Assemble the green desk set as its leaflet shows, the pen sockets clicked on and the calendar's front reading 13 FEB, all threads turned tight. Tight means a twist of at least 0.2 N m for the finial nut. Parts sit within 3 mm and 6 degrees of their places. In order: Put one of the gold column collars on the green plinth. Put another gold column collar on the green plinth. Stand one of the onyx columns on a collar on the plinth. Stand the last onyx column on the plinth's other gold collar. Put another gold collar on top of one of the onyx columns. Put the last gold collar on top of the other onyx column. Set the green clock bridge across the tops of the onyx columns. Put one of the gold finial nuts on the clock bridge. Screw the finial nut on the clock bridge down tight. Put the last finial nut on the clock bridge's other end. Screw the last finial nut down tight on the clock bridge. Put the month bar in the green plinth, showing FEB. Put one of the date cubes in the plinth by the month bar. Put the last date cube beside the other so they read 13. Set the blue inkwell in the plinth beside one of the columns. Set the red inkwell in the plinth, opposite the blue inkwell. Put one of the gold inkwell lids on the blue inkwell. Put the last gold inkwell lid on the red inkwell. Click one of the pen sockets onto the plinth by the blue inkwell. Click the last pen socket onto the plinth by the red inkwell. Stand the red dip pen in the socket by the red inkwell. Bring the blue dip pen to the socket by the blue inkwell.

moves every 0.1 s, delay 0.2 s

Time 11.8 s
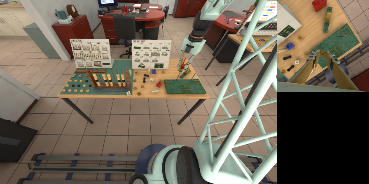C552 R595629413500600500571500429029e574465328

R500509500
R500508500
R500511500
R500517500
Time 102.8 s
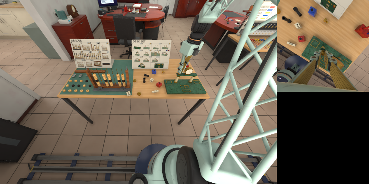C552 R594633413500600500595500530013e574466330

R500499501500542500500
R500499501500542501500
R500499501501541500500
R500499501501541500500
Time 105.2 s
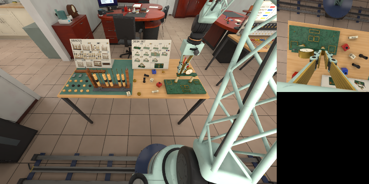C552 R594633413500600500400500504013e574466330

hold
hold
R500500500
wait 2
R500500500500483500500
R500500500500466500500
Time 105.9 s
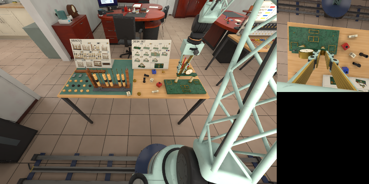C552 R594633413500600500400500505023e574466330

R500500500500459500500
R500500500500458500500
R500500500500458500500
R500500500500458500500
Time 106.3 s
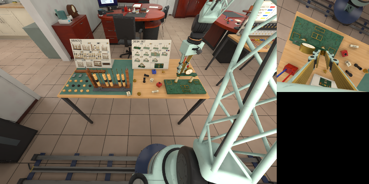C552 R594633413500600500406500466022e574466330

R500500500500459500500
R500500500500459500500
R500500500500459500500
R500500500500459500500
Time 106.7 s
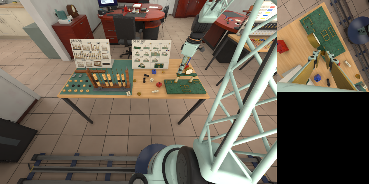C552 R594633413500600500451500413022e574466330

R500500500500459500500
R500500500500458500500
R500500500500458500500
R500500500500459500500
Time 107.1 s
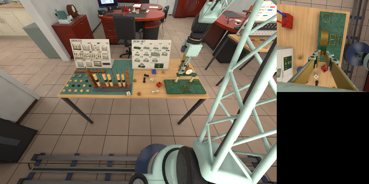C552 R594633413500600500511500401022e574466330

R500500500500459500500
R500500500500459500500
R500500500500459500500
R500500500500459500500
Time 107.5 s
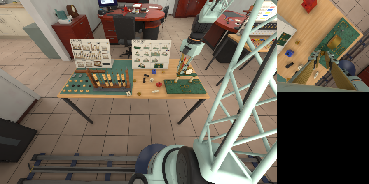C552 R594633413500600500567500426022e574466330

R500500500500458500500
R500500500500458500500
R500500500500459500500
R500500500500459500500
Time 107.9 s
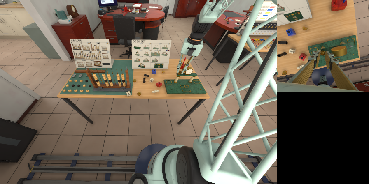C552 R594633413500600500596500471022e575466330

R500500500500459500500
R500500500500459500500
R500500500500459500500
R500500500500458500500
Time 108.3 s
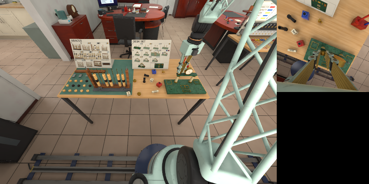C552 R594633413500600500595500532022e575466330

R500500500500458500500
R500500500500459500500
R500500500500459500500
R500500500500459500500
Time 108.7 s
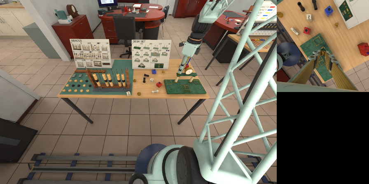C552 R594633413500600500551500586022e575466330

R500500500500459500500
R500500500500459500500
R500500499501458500500
R500500499501458500500
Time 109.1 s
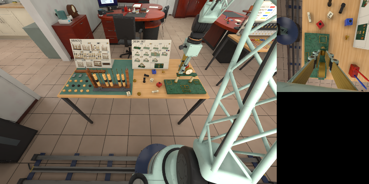C552 R594633413500600500500500600022e575466330

R500500500500459500500
R500500501500459500500
R500500500500459500500
R500500499500465500500
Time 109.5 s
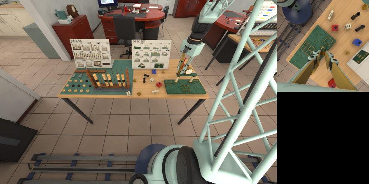C552 R594633413500600500441500581022e575466330

R500501500500477500500
R500500500500489500500
R500500500500496500500
hold
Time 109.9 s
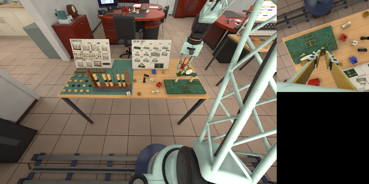C552 R594633413500600500409500542022e575466330

hold
R500500500500501500484
hold
hold
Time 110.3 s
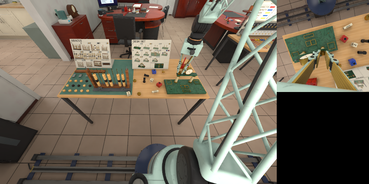C552 R594633413500600500408500539023e575466330

hold
hold
hold
hold
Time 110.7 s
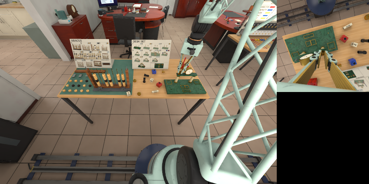C552 R594633413500600500408500539013e575466330

hold
R500500500500517500500
R500500500500534500500
R500500500500541500500
R500500500500542500500
R500500500500542500500
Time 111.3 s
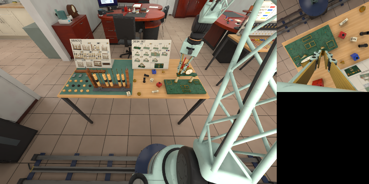C552 R594633413500600500426500567013e575466330

R500500500500541500500
R500500500500541500500
R500500500500541500500
R500500500500542500500
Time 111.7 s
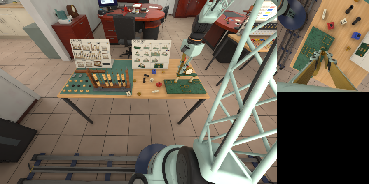C552 R594633413500600500479500598013e575466330

R500500500500542500500
R500500500500541500500
R500500500500541500500
R500499500500541500500
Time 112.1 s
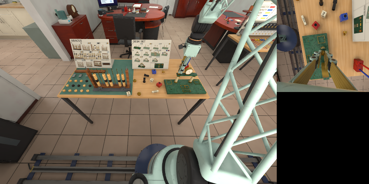C552 R594633413500600500533500594013e575466330

R500499500500541500500
R500499500500541500500
R500499500500542500500
R500499500500542500500
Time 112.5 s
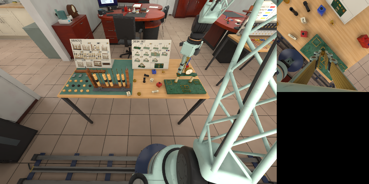C552 R594633413500600500586500551013e574466330

R500499500500541500500
R500499500500541500500
R500499500500541500500
R500499500500541500500
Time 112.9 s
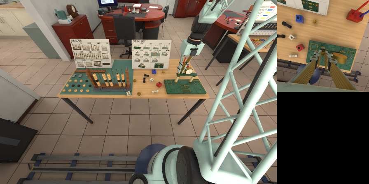C552 R594633413500600500600500499013e574466330

R500499500500542500500
R500499500500542500500
R500499500500541500500
R500499500500541500500
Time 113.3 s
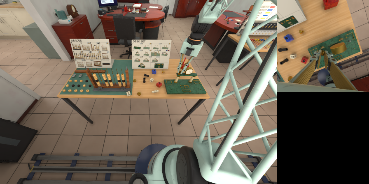C552 R594633413500600500581500441013e574466330

R500499500500541500500
R500499500500541500500
R500499500500541500500
R500499500500542500500
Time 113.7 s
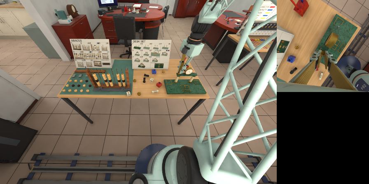C552 R594633413500600500531500405013e574466330

R500499500500542500500
R500499500500541500500
R500499500500541500500
R500499500500542500500
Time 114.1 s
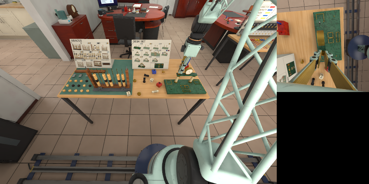C552 R594633413500600500470500405013e574466330

R500499500500542500500
R500499500500541500500
R500499500500541500500
R500499500500541500500
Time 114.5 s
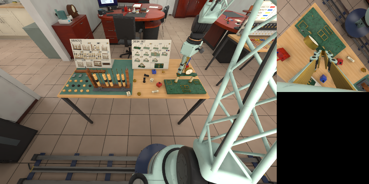C552 R594633413500600500420500441013e575466330

R500499500500535500500
R500499500500523500500
R500499500500512500510
R500499500500504500509
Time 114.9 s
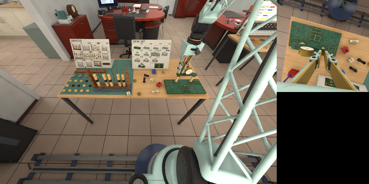C552 R594633413500600500400500495013e575466330

hold
hold
hold
hold
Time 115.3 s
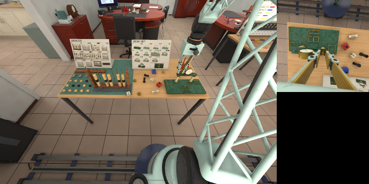C552 R594633413500600500400500505024e575466330

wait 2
R500500500500483500500
R500500500500466500500
R500500500500459500500
R500500500500458500500
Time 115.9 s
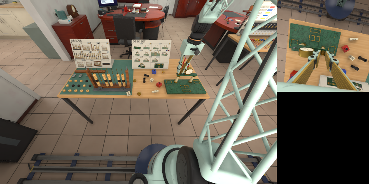C552 R594633413500600500402500481023e575466330

R500500500500458500500
R500500500500458500500
R500500500500459500500
R500500500500459500500
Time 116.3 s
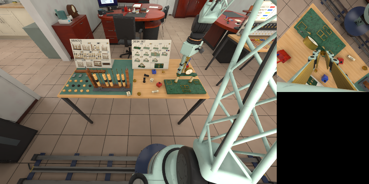C552 R594633413500600500426500432023e574466330

R500500500500459500500
R500500500500459500500
R500500500500459500500
R500500500500458500500
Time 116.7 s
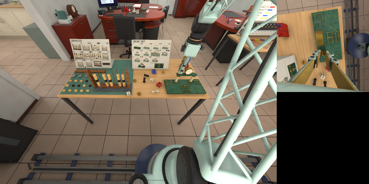C552 R594633413500600500487500401023e574466330

R500500500500458500500
R500500500500459500500
R500500500500459500500
R500500500500459500500
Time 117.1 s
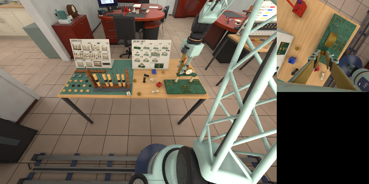C552 R594633413500600500548500412023e574466330

R500500500500459500500
R500500500500459500500
R500500500500458500500
R500500500500458500500
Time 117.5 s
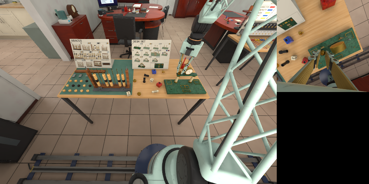C552 R594633413500600500586500450023e574466330

R500500500500459500500
R500500500500459500500
R500500500500459500500
R500500500500459500500
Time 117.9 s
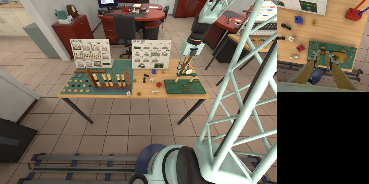C552 R594633413500600500598500517023e575466330

R500500500500459500500
R500500500500458500500
R500500500500458500500
R500500500500459500500
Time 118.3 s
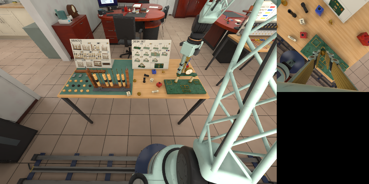C552 R594633413500600500570500572023e575466330

R500500500500459500500
R500500500500459500500
R500500500500459500500
R500500500500459500500
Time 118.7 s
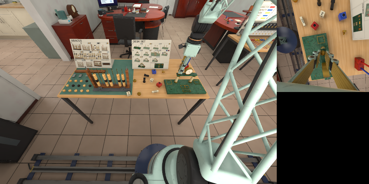C552 R594633413500600500522500597023e575466330

R500500500500459500500
R500500500500459500500
R500500500500458500500
R500500500500458500500
